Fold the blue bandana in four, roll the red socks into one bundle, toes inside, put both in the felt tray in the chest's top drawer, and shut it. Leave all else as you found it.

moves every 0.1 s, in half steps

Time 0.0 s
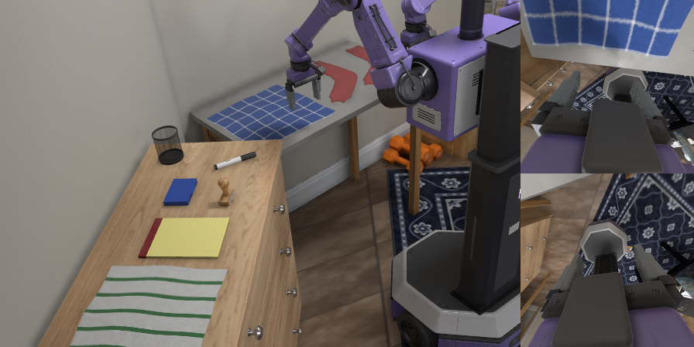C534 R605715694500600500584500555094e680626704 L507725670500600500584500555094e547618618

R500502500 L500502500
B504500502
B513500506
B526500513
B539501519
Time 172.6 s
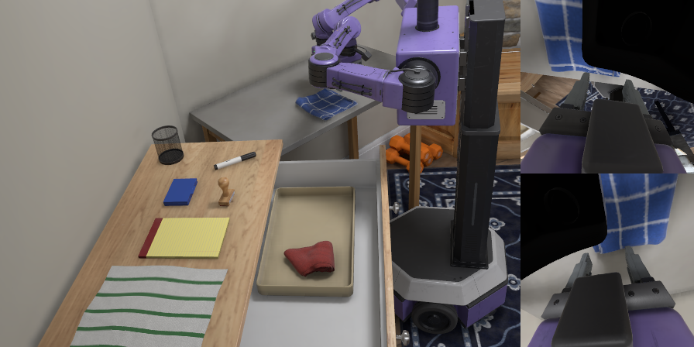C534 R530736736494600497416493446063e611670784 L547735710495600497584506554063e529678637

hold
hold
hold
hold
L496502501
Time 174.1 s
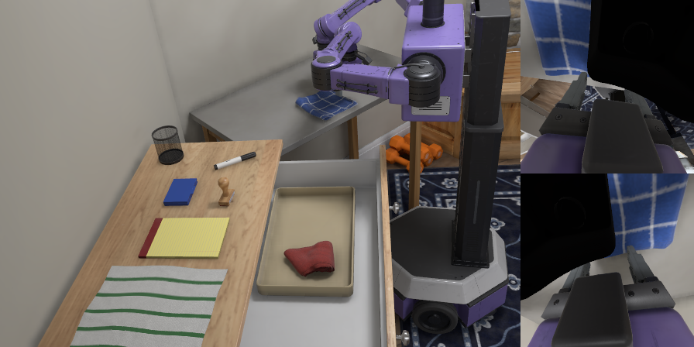C534 R531742736494600497416494446070e605669782 L547742711495600497584506554071e526682634

R509566503 L506566509
R509560503 L507560507
R509552505 L507552507
R507544505 L507544505
R500530502 L500530502
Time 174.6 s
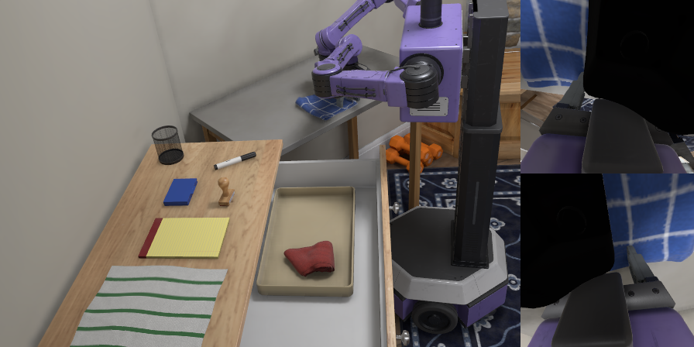C534 R532753736494600496416493446070e604673783 L548753711495600497584506555070e528688636

R493518497500500500487 L493518497500500500486
R489514494 L487514494e481510471
R480514491498500502484 L482514491498500500478e481510471
R478514490 L473514486
R471514483500500502490 L466512481498500502490
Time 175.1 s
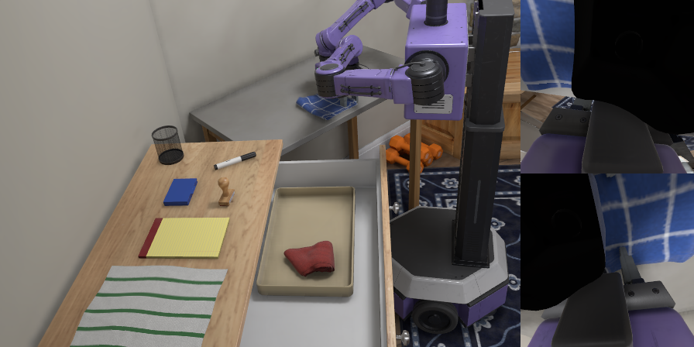C534 R532753735495600496416494446044e599672781 L548753711495600497584506554044e527690633

R466514479500500502490 L462514478498500502490
R466514479498500502490 L466514479498500502490
R471514485497500505490 L471514485498500502490
R476514490499500504490 L480514487498500500490
R483514495498500502490 L483514493500500500490
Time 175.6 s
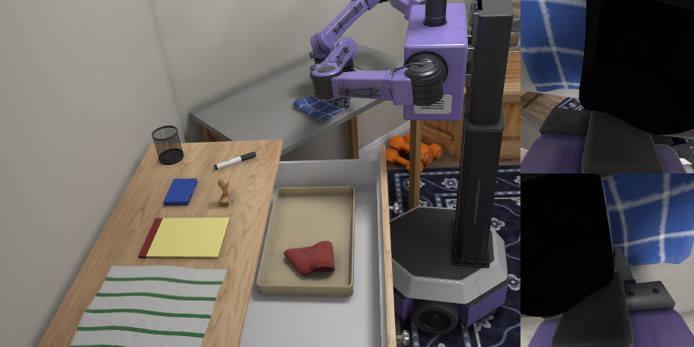C534 R526753732495600497416494446019e593671779 L542753708494600496583507555017e524690630

R485512496498500502490 L489514496500500500491
R496512501498500500490 L491512497500500500492
R500512502500500500490 L496514499500500500493
R501512504500500500494 L496514499500500500493
R501512504500500500494 L496514499500500500493
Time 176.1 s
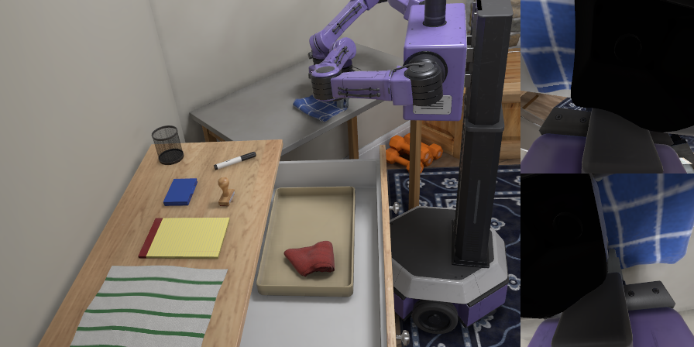C534 R525753731494600496417493445008e593671779 L542753707494600497583506555014e524690629

hold
hold
hold
hold
Re502510502
Re507526505
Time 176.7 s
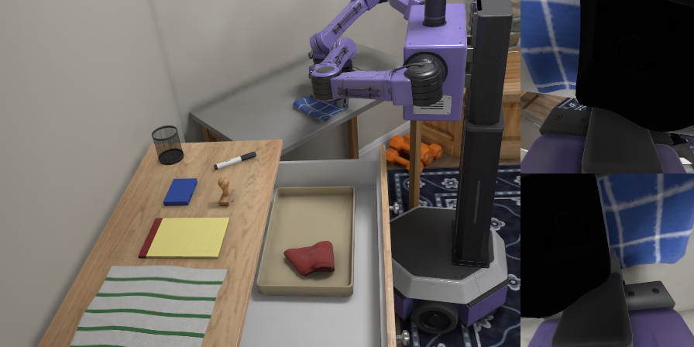C534 R525753731494600496417492445007e593672779 L542753707494600497584506555014e524690629

Re507538507
Re509544507 Le500506498
R498508502e509538507 L495508497
R495488497502500498500e498522500 L493490493
R490464491 L488464488502500498500
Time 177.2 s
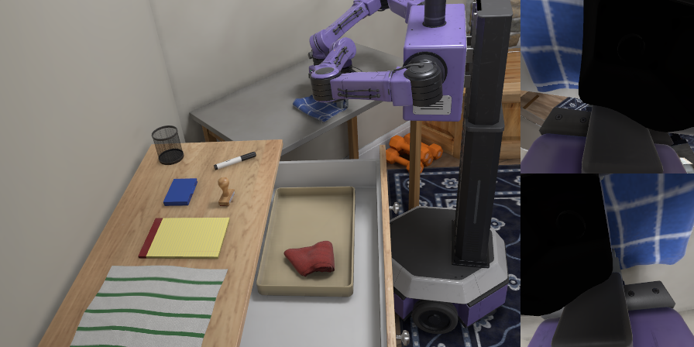C534 R525752731494600496416493445006e595679781 L541752707494600497584507555013e524690629

R485434484503500495500 L483434481501500496500e481454471
R484412478e483482493 L484410476503500495500e480448467
R486400474503500495490e471452483 L483400472501500496500e480444465
R484394476503500495500e480456489 L484396476501500496500e484438466
R484396478503500495500e465428473 L486398478501500496500e486438466
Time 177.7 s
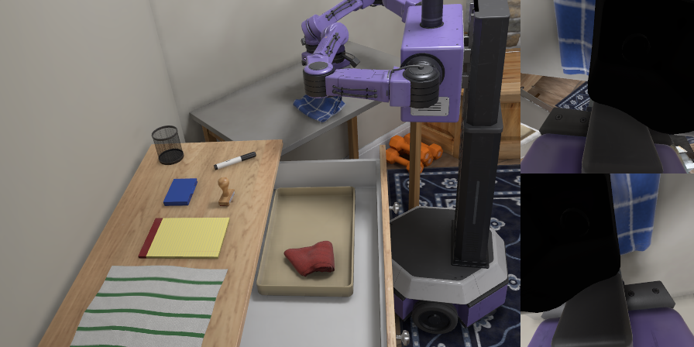C534 R520734726497600499416497445006e591674779 L536734701498600499584502555013e520681623

R486396478e460434468 L486396478e489438459
R486394476502500498500e451426460 L486394476500500498500e490440451
R486394474502500498500e441432451 L483392472500500498500e488440441
R481392469e427430437 L481392469e486444427
R476394464e414428423 L476392464e486448415
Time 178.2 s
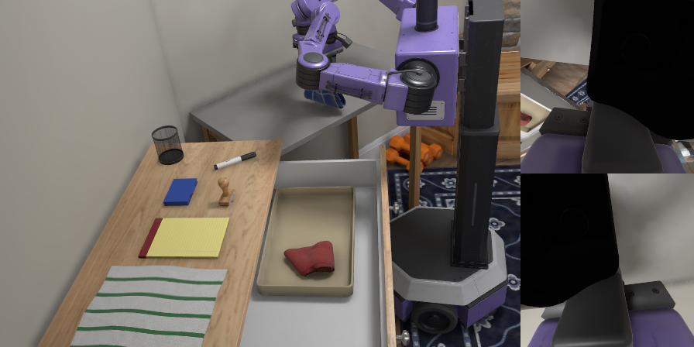C534 R515712719500600500416500445006e589662775 L531712694500600501584499555013e520667619

R467398451500502500500e406428410 L463396451498502500500e484456403
R457406438500508500500 L447406436498508500500e484464395
R452422429499518504500 L432422422498518502500e483480387
R451442425497530507500 L422440412497530507500e483498385
R455466426494542511500 L414462409494542511500e481522386
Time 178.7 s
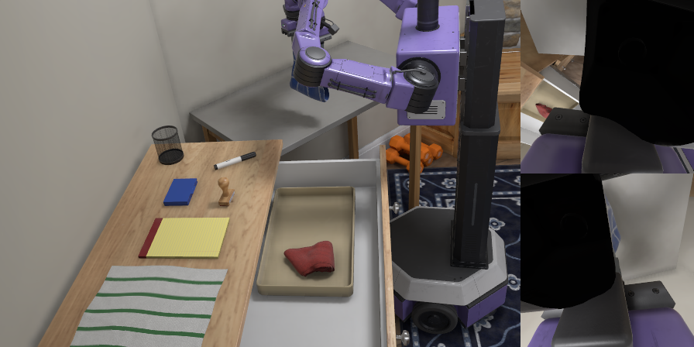C534 R505695705498600500411498455006e579651764 L519695679498600500589501545013e519657605

R462482429494552515500 L412480409492552515500
R468490430495558517500 L410490412493558517500
R469494426495562519500 L406494410495562517500
R466496418497562519500 L402496409497562517500
R463498413499562518500e434468373 L397498408497562519500e499570385
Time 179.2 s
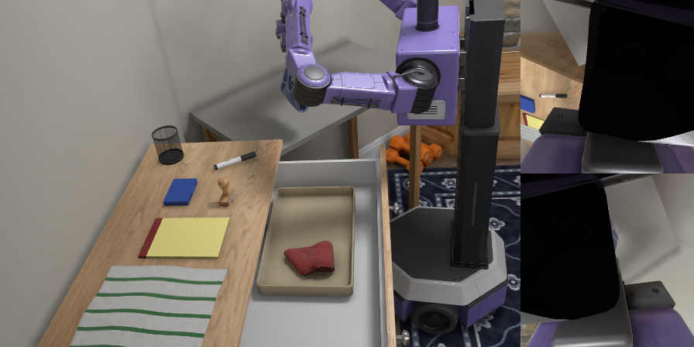C534 R498692689486599500401486495006e574643753 L499693660487599501599513506013e517663588

R465498413501562518500e434472359 L398498412499562518500e506570390
R467496410501564518500e435476345 L401494417501564518500e511574395
R466496408503564520500e441482327 L401492419503564518500e516576402
R463496403505566519500e444492309 L402492421505566519500e518578412
R463496401507566517500e445510294 L402494421507564519500e521572419
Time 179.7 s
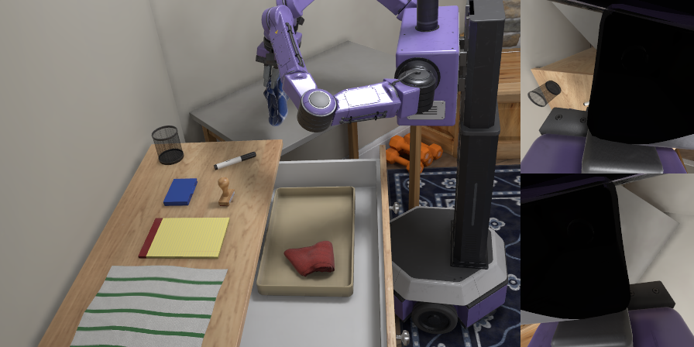C534 R490691671477597510409475533005e568635732 L480692644478597509591524467013e518673572

R464496405507562517500e450530287 L407494428507562517500e523560431
R476500419506550513500e455550307 L423496442506552513500e521544444
R490508441508536509500e459566339 L444496459506540511500
R507516466507518503500e464566380 L470496481
Re467562412 L489496496
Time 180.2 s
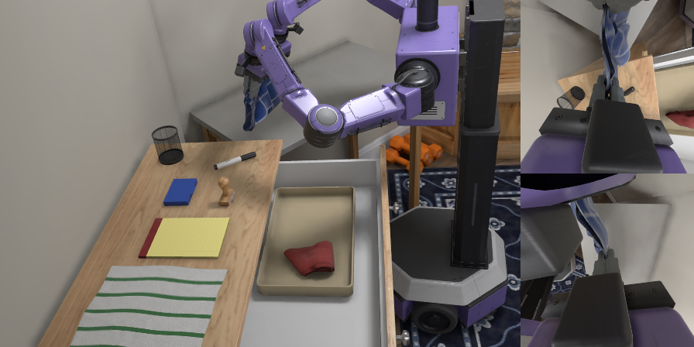C534 R480686655473594521431466564004e564635707 L465691632474594522572534440013e521679563

R532536499507496495500
hold
hold
R524494520498500502500 L506500497
hold
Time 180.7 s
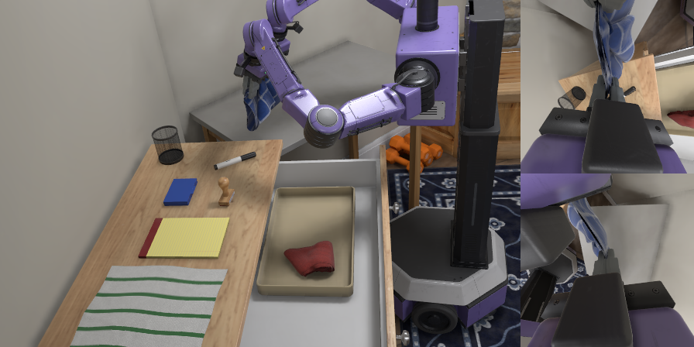C534 R479683656470593519435465568004e564635707 L464691631474594523571535439012e521679562

hold
hold
hold
R533540501
hold
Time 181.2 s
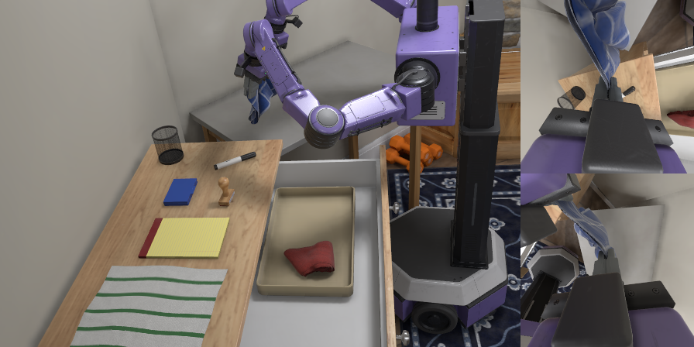C534 R478680657468593517437466570004e565633710 L464691631474594523571535439007e522680562

hold
hold
L503500504
hold
hold
